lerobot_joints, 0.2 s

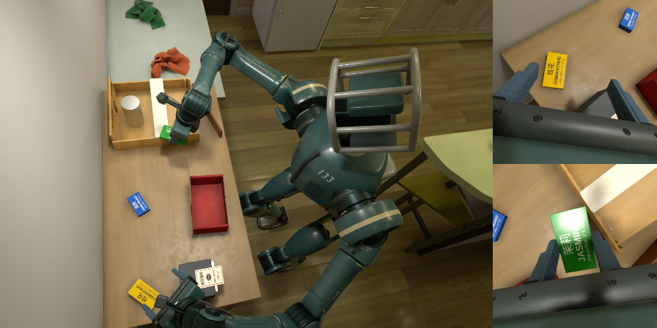R joints 104 52 -86 112 -98 104 86, 466 -262 968, 27 -23 -93, -51 -86 7, 46. L joints 56 31 -24 83 -108 87 -28, 609 183 936, 40 -59 -70, -82 -57 1, 98. Torso joints 278. Base. Camera 548 306 1817, -27 -41 -87, -93 33 14
{"right_j1.pos": 103.6, "right_j2.pos": 52.2, "right_j3.pos": -86.0, "right_j4.pos": 111.6, "right_j5.pos": -97.6, "right_j6.pos": 103.9, "right_j7.pos": 86.2, "right_grip.pos": 42, "left_j1.pos": 56.2, "left_j2.pos": 30.6, "left_j3.pos": -23.6, "left_j4.pos": 82.9, "left_j5.pos": -108.2, "left_j6.pos": 86.7, "left_j7.pos": -27.5, "left_grip.pos": 89, "t1.pos": 278.0, "forward.pos": 0.0, "left.pos": 0.0, "turn_left.pos": 0.0}

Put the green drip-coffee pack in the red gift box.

{"right_j1.pos": 109.7, "right_j2.pos": 54.6, "right_j3.pos": -86.3, "right_j4.pos": 121.9, "right_j5.pos": -92.6, "right_j6.pos": 105.8, "right_j7.pos": 90.5, "right_grip.pos": 39, "left_j1.pos": 60.8, "left_j2.pos": 27.0, "left_j3.pos": -29.7, "left_j4.pos": 72.9, "left_j5.pos": -114.4, "left_j6.pos": 86.5, "left_j7.pos": -28.2, "left_grip.pos": 86, "t1.pos": 279.2, "forward.pos": 0.0, "left.pos": 0.0, "turn_left.pos": 0.0}
